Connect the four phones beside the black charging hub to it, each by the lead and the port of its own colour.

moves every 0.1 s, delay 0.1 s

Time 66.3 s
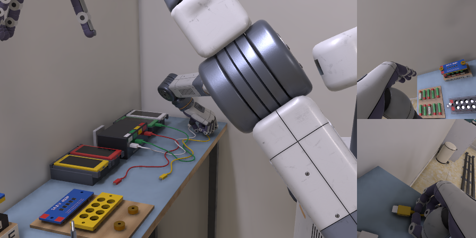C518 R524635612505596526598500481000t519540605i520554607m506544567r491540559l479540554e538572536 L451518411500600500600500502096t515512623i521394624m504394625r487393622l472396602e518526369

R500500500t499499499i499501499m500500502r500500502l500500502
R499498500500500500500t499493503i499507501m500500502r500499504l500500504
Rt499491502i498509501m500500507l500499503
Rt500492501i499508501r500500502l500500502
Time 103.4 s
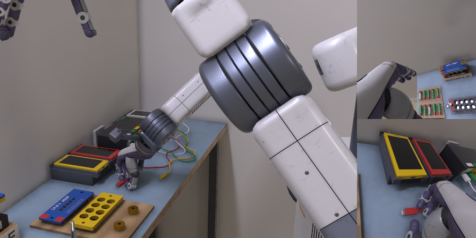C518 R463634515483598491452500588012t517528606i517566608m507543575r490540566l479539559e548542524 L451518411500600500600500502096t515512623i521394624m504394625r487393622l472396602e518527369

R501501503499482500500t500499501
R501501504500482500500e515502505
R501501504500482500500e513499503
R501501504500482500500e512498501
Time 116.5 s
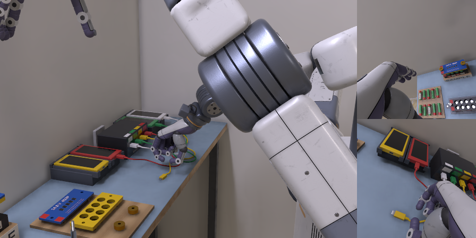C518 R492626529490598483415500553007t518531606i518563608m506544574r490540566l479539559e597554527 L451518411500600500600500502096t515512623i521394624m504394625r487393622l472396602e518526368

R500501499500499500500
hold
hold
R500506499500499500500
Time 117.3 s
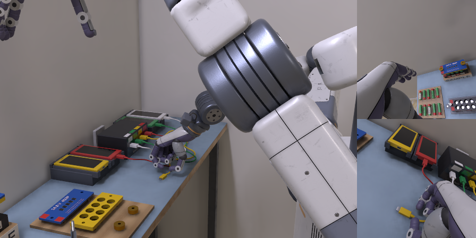C518 R491631528490598483412500548007t518531606i518563608m506544574r490540566l479539559e596556528 L451518411500600500600500502096t515512623i521394624m504394625r487393622l472396602e518526368

R500510500
R500506500
hold
Ri500499500
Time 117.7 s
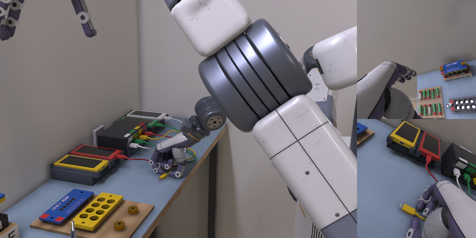C518 R491634527490598483412499548007t518531606i518563607m506544574r490540566l479539559e595557529 L451518411500600500600500502096t515512623i521394624m504394625r487393622l472396602e518526368

Rt500504501i500495501
hold
hold
Rt500502500i501495500
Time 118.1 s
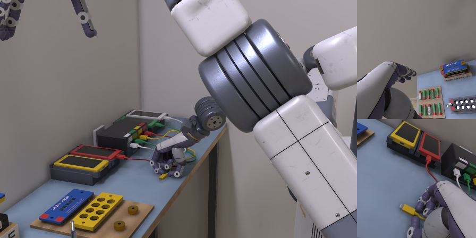C518 R491634527490598483412499548002t518534606i518559608m506544574r490540566l479539559e595557529 L451518411500600500600500502096t515512623i521394624m504394625r487393622l472396602e518526368

Rt500502500i501495500
Ri501495500
Rt499497500i500495500
Rt500500499i500498499
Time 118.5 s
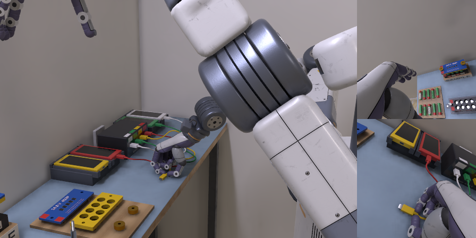C518 R491634527490598483412499548000t518536606i519555608m506544574r490540566l479539559e595557529 L451518411500600500600500502096t515512623i521394624m504394625r487393622l472396602e518526368

Rt500504499i500496498m500500497r500500498l500500498
R501503500t501507498i501495497r500500497
Rm500500497l501500497
Rt500506498i501495498m500500497r500500497
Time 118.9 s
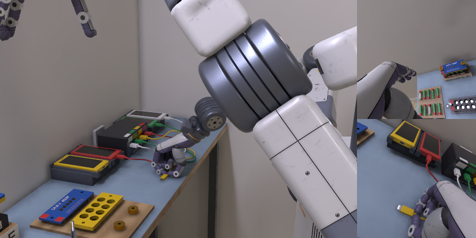C518 R491635527490598483412499548000t518537605i519552607m506544572r490540564l479539558e594557529 L451518411500600500600500502096t515512623i521394624m504394625r487393622l472396602e518526368

Rm500500497r500500497l501501498
Rm500500497r500500497l500500498
Rm500500497r500500497l500500498
hold
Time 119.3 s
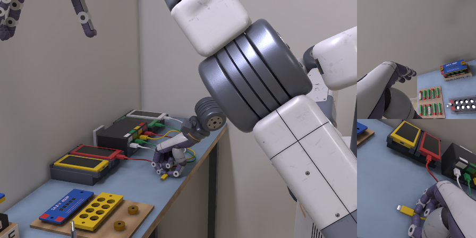C518 R491635527490598483412499548000t518537605i519552607m506544568r490540561l479540555e595557529 L451518411500600500600500502096t515512623i521394624m504394625r487393622l472396602e518526368

R500500500m500500497r500501497l500501498
R500496500
R500492500t501506497i501494497m500500497l500501498
R501488501t501506498i501495498m500501498r500501498
R501483502500502500500t500503499i500497499l500501499
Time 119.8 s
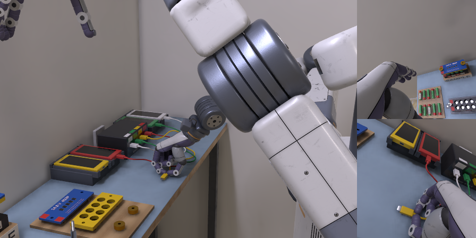C518 R491633527490598483412500548000t518537605i519552607m506544565r490541558l479541552e595556529 L451518411500600500600500502096t515512623i521394624m504394625r487393622l472396602e518526368

R501477504500507500500r499502500
R499476503499513501500m500500501r499501501l500500501
R497481500499517501500m500499502
R493487496499519501500r500500501
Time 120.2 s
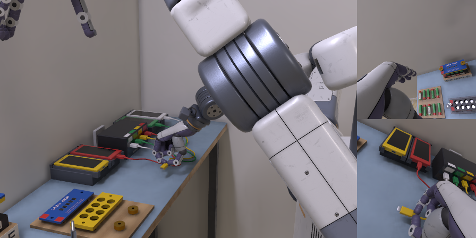C518 R492625528488598484417500556000t518537606i519552608m506545563r490542557l478542552e597554527 L451518411500600500600500502096t515512623i521394624m504394625r487393622l472396602e518526368

R489492494499519501500
R486495493499519501500
R486497493500520501500
R486498492500520502500
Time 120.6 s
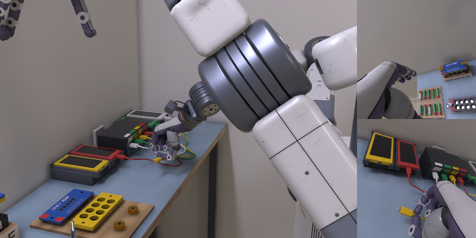C518 R488621527483598486434499575000t517537606i519552608m506544565r490542558l478541552e592553528 L451518411500600500600500502096t515512623i521394624m504394625r487393622l472396602e518526368

R486499492500520502500e469507511
R486499492499519502500
R485500492499519501500
R485500491499519501500
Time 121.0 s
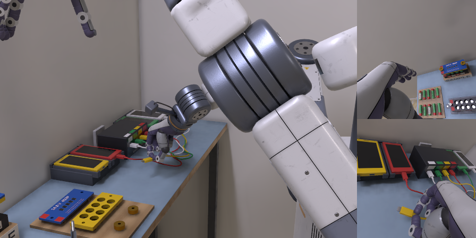C518 R482621524478597491457498590000t517537606i519552608m506544565r490542558l478541552e580556533 L451518411500600500600500502096t515512623i521394624m504394625r487393622l472396602e518526369

R486501491500520501500
R486501491500520502500
R487501493499520502500t501504498m500500501r500500501l501500501e460509501
R486500493499520502500e462485491
